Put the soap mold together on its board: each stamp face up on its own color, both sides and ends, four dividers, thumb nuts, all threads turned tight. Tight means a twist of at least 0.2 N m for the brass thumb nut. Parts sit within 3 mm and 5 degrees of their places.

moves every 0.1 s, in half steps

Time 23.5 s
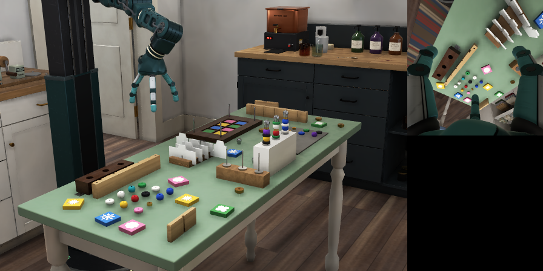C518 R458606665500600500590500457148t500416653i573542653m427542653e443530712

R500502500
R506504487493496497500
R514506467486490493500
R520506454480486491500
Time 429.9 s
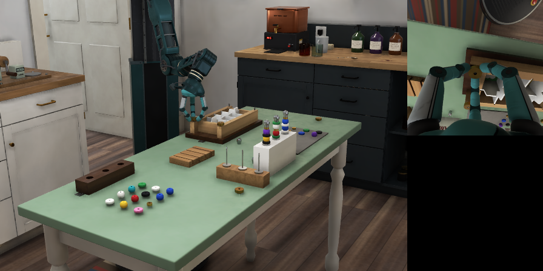C518 R488645753500600499583500555024t500480651i517510652m482510652e461602815

R498502498500444500500
R498502500502412500500i499500499
R496502500502398500500
R496502498500394498500
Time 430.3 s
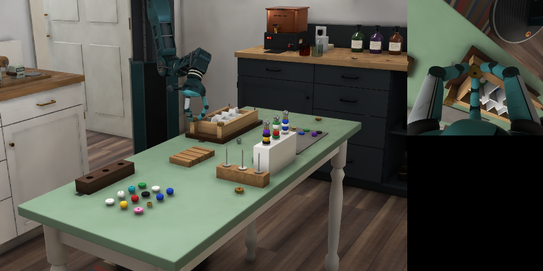C518 R488645753499600500540500592025t500479651i518510652m482510652e455605821

R496504498500400498500t500498501i501501501m502499501
R496504498500416498500t500502500i497498499m504498499
R496502498498450500500t500507498i490495496m510494496
R496502500498504500500t500512495i484491492m515491491
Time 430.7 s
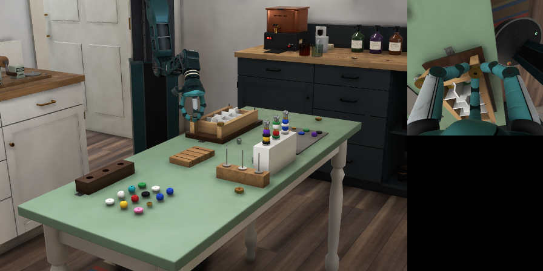C518 R488645753500600500481500598023t500480651i517510652m483510652e450606825

R496502498500554500500
R496502498502586500500
R496502498500602500500i487493493
R496500498500608500500
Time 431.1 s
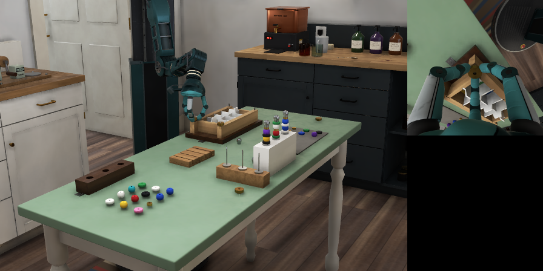C518 R488645753500600500537500593021t500481651i516509651m484509651e455605822

R496500498500602500500t500505498i492495496m508495496
R496500498500586500500t500501500i499499500m501499500
R496500498500562502500t500499500i501500500m499500500
R496500498500530500500t500498500i501501500m499501500
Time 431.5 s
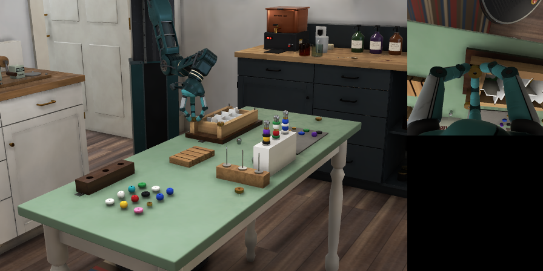C518 R488645753500600499585501553023t500480652i517510652m483510652e461602814

R496502498
hold
Rt500501500
Rt500501500m501499499
hold
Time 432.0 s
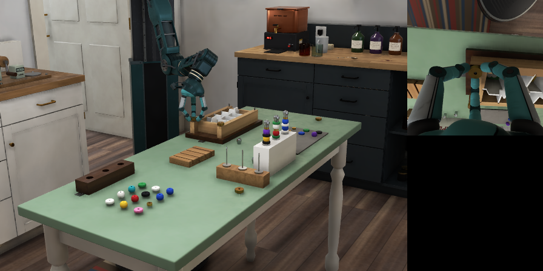C518 R488645753500600499587500550025t500480651i518511652m482510652e461602814

R498502500i499499499
hold
Rm501499499
hold
Ri499499499
R498502500502498500500
R498502500502478500500
R498502498500450500500m502499500
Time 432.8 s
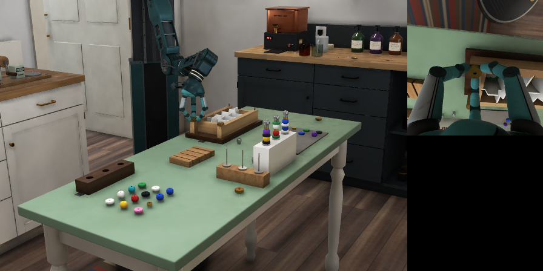C518 R488645753500600500583500556025t500480651i518510651m482510651e461602814

R496502500500424500500m501500500
R496502500500404500500
R496502500500396498500t500501499
R496502500500394498500t500498500i502501501m498501501
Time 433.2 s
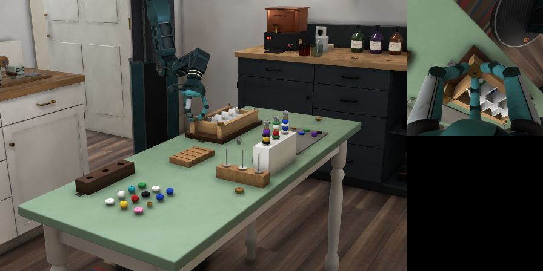C518 R488645753500600500530500595025t500479652i518510651m482510651e454605822

R496502498500406498500t500502499i498499500m503498499
R496502498500428500500t500508498i492495497m509495496
R496504498500478500500t500513495i485492493m515491492
R496504500500532500500t500510496i488493494m512493494
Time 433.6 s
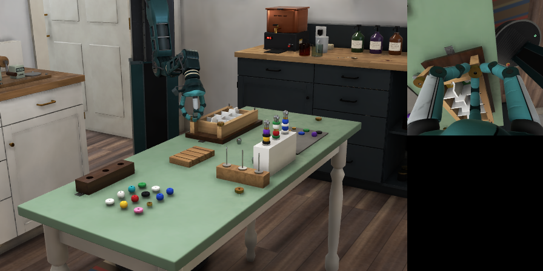C518 R488645753500600500482500598021t500481651i517510651m484509651e451606825

R496502500500572500500t500508497i490494495m511494495
R496504500500596500500
R498504500500606500500t500509496i489493494m512493494
R498502500500608500500i490494495m511494494
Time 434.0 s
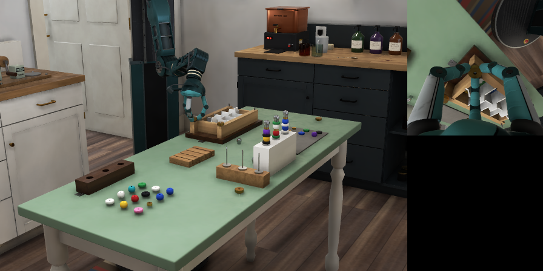C518 R488645753500600500537500593021t500481651i516509651m484509651e456604821

R498502500500594500500t500504498i496498498m505497498
R498502500502572500500t500499500i501500500m499500500
R498502500502522500500
R496502500502468500500t500499500i501500500
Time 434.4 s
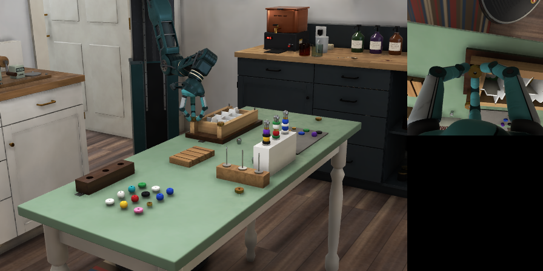C518 R488645753500600499583500555024t500479652i517510651m483510651e460602815

R498502500500426500500
R496502500500404500500
R496504500500394500500
R496502498500392498500t500500501i501501501m498501501
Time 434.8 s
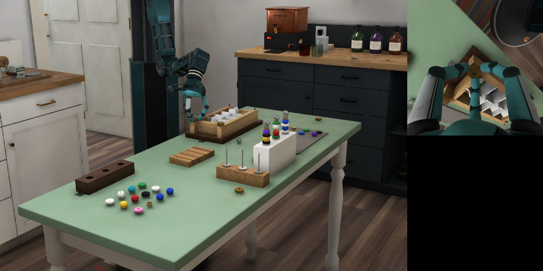C518 R488645753499600500531500595025t500478652i518510651m483510651e454605822

R496502498500406498500t500498501i498499502
R496502498500426498500i498499501
R498502498498476500500t500501500i499500500
R496502498498532500500t500506498i495497497m506497498
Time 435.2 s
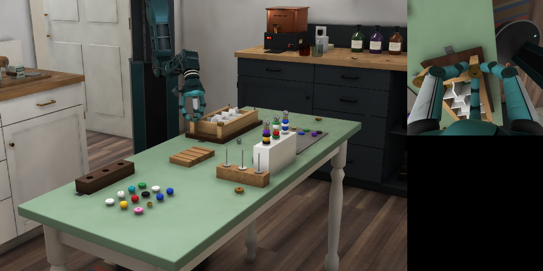C518 R488645753500600500482500598027t500477653i517510653m481511652e450606826

R498502498500574500500t500511496i489494494m512493495
R498502498502598500500t500513494i485491492m516491492
R498502498500606500500t500511495i488493493m513493493
R496502498500606500500t500510496i489494494m511494494
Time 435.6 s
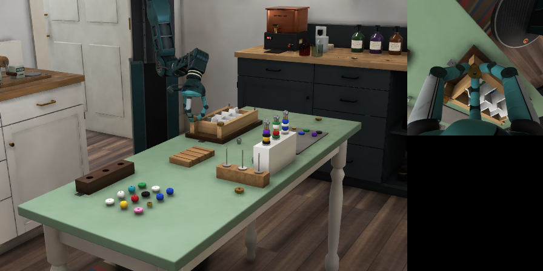C518 R488645753500600500546500589021t500481651i516509651m484509651e456604821

R496500498500594500500t500504499i495497498m504497498
R496500498500574500500t500499500i501500500m499500500
R496500498500522500500t500498500i501501500
R496502500500466500500t500498500i501501500m499501500
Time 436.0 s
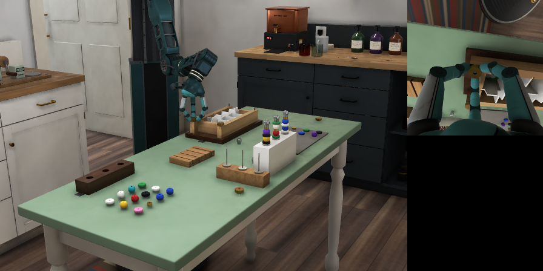C518 R488645753500600499582500557024t500479652i517510652m482510652e460602815

R498502500502426500500
R496502500502404500500
R496502500500396500500
R496502498500394498500i501501501m500500501
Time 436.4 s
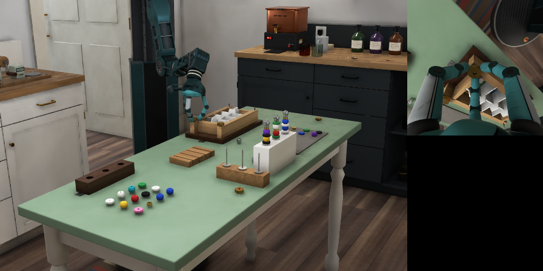C518 R488645753500600500530500595026t500478652i518510652m482510652e454605822

R496502498500406498500i499500500
R496502498498426500500t500505498i493496497m506496497
R496502500498478500500t500511496i486492493m513493493
R496502498500532500500t500512495i484491492m515491492
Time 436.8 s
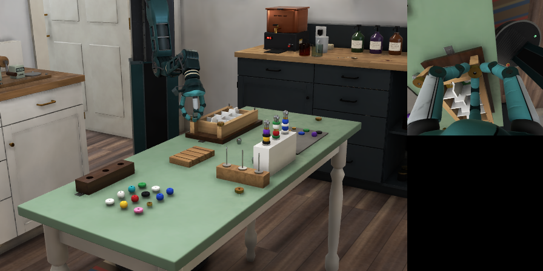C518 R488645753500600499482501598022t500480651i517510652m484509651e450606826

R498502498502572500500t500507497i489494495m509495496
R498502498500596500500i491495495
R498502498500606500500t500508497i489494495m509495496
R496502498500608500500t500507497i490494495
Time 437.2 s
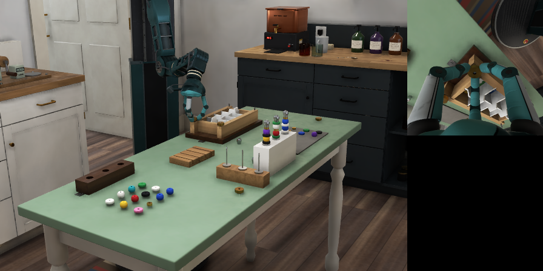C518 R488645753500600500546500589021t500480651i516509651m484509651e456604821

R496502498500594500500t500503499i496498498m504498498
R496502498500576502500t500499500i501500500m500500499
R496502498500546500500m499501500
R496502498502518500500t500499500i501500500
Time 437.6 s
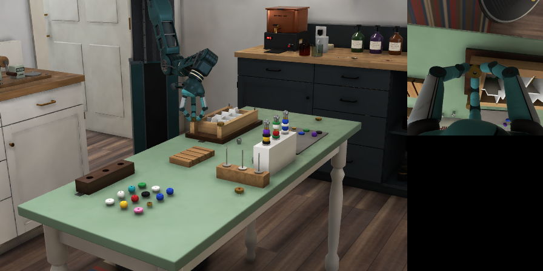C518 R488645753500600499586501551024t500479651i518510652m483510651e461602814

hold
hold
R498502500500470500500
R498502500500440500500
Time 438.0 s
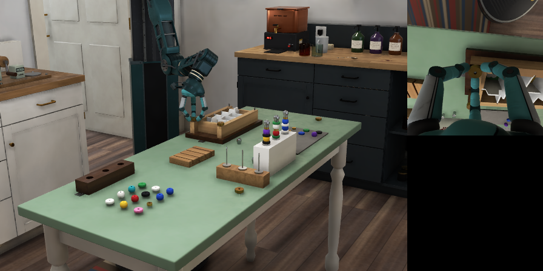C518 R488645753500600500582501557025t500479651i519511652m482510651e461602815

R496502500500418498500
R496502500500402498500
R496502500500394500500
R496502500500396500500t500501501i499499501m498501501
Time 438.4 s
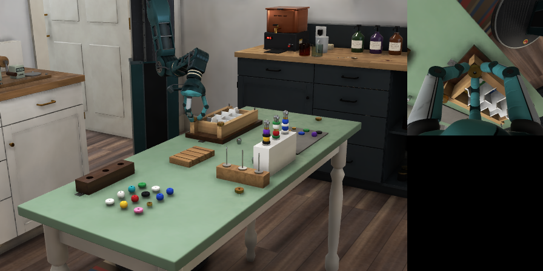C518 R488645753500600500526500596025t500479652i518511652m482510651e454605823

R496504498500410498500t500503501i497498501
R496504498500434498500t500501500i499499499m501500500
R496502498500488500500t500505498i493496496m508495497
R498502500500542500500t500509495i488493492m514492493
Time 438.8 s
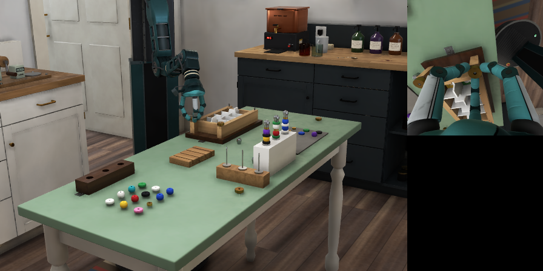C518 R488645753500600500484500599024t500480652i517510652m482510652e450606825

R498502500500580500500t500507496i491495495m510494495
R498502500500600500500i492495496m508495496
R498500498500606500500t500508496i491494495m509494495
R498500498500604500500t500507497i492495496m508495496
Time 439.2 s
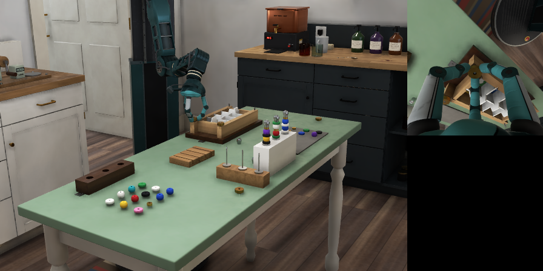C518 R488645753501600500550500587022t500480651i516509651m484509651e456604820

R498500498500590500500t500502499i497498499m503498499
R498500498500566502500t500499500i501500500m499500500
R498500500502512502500t500498500m499501500
R496500500502458500500t500499500
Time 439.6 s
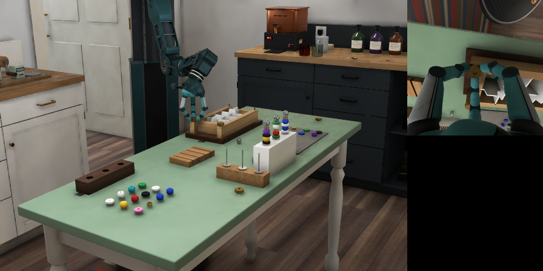C518 R488645753500600499583501555024t500479651i517510652m483510652e461602815

R496502500502420498500
R496502500500402498500
R496502500500394500500t500501500
R496502498500396500500t500498501i502501501m500500501
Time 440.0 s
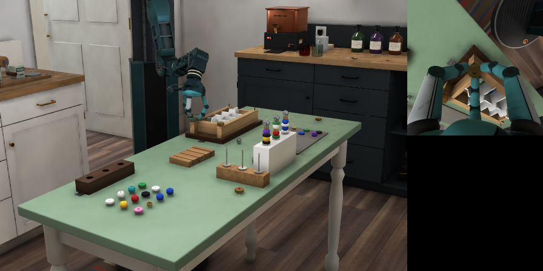C518 R488645753500600500536500593025t500478652i518510651m482510651e454605823

R496504498500410500500t500501500i499500500m501499500
R496504498500434498500t500505498i493496497m507496497
R496502498500488498500t500511496i486492493m514492493
R496502498500542500500t500511495i485491492m515492492
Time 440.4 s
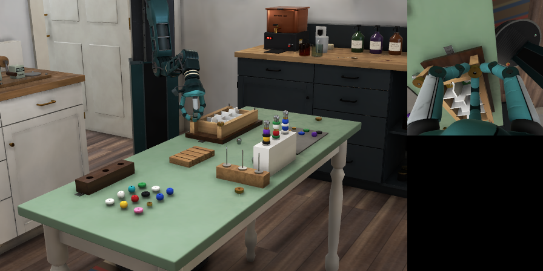C518 R488645753500600500480500598023t500480651i517510651m484509651e450606825

R498502498500580500500t500508497i488493494m511494494
R496502498500600500500t500506498i491495496m508495496
R496502498500606500500m509495496
R496500498500604502500t500505498i492496497m507496497
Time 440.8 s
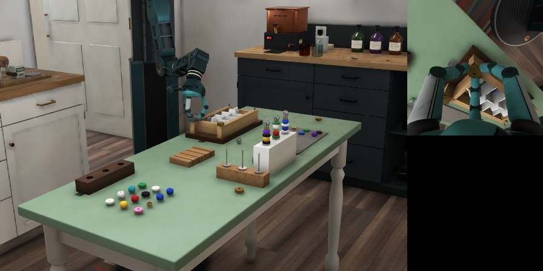C518 R488645753501600500549500587021t500480651i516509651m484509651e456604820

R496500498500590502500t500502499i497498499m503498499
R496502498500566500500t500499500i500500499m500500499
R496502498500512500500i501500500m499500500
R496502500502458500500
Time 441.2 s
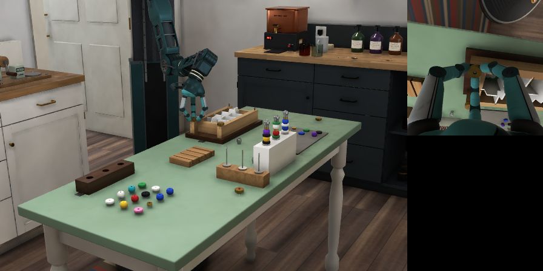C518 R488645753500600499583500555024t500479652i517510651m483510651e460602815

R496502500502420500500
R496502498500400498500
R496502500500394498500i499499499m501500499
R496502500500396500500t500498501i499499501m499501501
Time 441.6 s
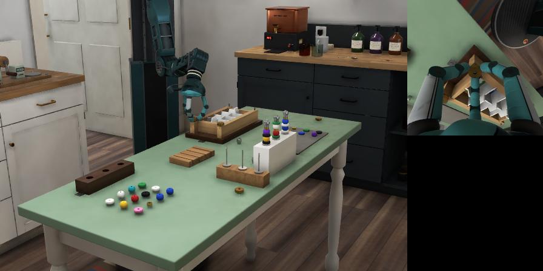C518 R488645753500600500527500596025t500479652i518510652m482510652e454605823

R498502498500410500500t500501500i498499499m502499499
R498502498500434498500t500506498i492495497m508495497
R496502498500488498500t500511495i486492492m514492492
R496504498500542500500t500510496i488493493m512493494
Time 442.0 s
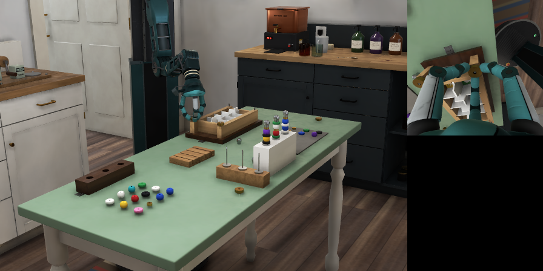C518 R488645753500600500483500599022t500480652i516509651m484509651e451606825

R498502498500580500500t500507497i491495496m509495496
R496502498500600500500
R496502498500606500500t500507497i491495496m509495496
R498502498500604500500t500506497i492495496m508495496
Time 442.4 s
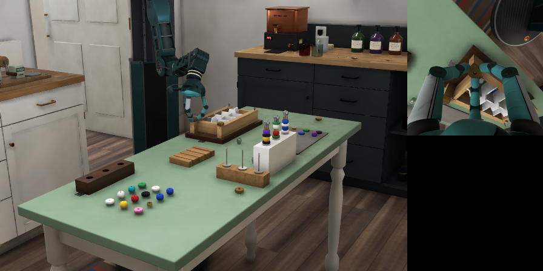C518 R488645753501600500550500587022t500480651i516509651m484509651e456604820

R498502498500590502500t500502499i497498499m503498499
R496502498500570502500t500499500i501500500m499500500
R496502498500540500500t500499500i501501500
Rt500499500
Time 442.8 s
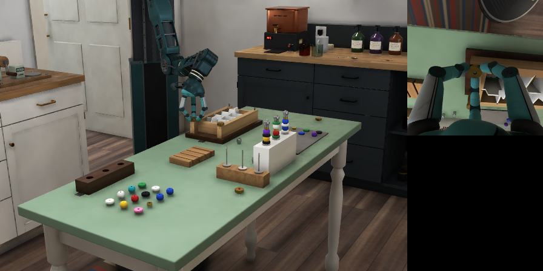C518 R488645753500600499586501552024t500479651i517510652m483510652e461602814

hold
hold
R498502500502472500500t500501500
R498502500502442500500
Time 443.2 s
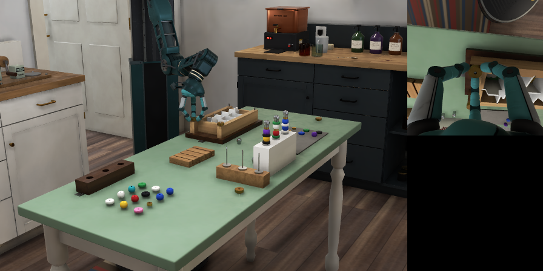C518 R488645753500600500582500557025t500478651i518510652m483510651e461602815

R498502500500418498500
R496502500500402498500
R496502500500394500500
R496502500500396500500t500498501i501501501m500500501
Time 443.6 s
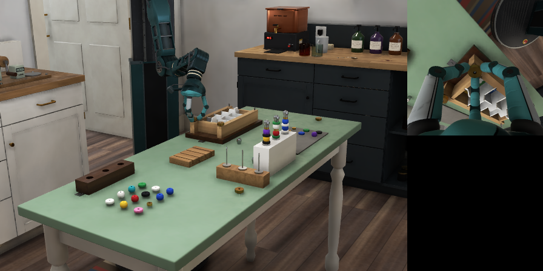C518 R488645753500600500526500596025t500479652i518510652m483510651e454605822

R496502498500410498500t500501500i498499500m501499500
R496502498500434498500t500506498i492495497m507496497
R496502498498488500500t500512495i485491492m514492492
R496502498500542500500t500511495i485491492m515491492
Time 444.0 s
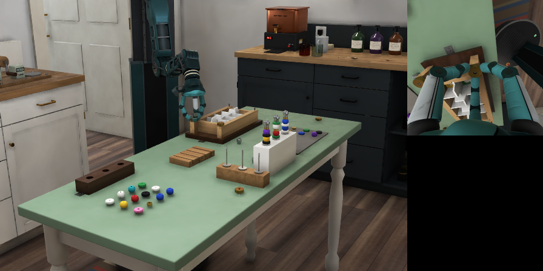C518 R488645753500600500484500599022t500481651i516510652m484509651e450606825

R496502498500580500500
R496502498500598500500
R496502498500606500500t500508496i488493494m512493494
R496502498500606500500t500507497i491495495m510494495
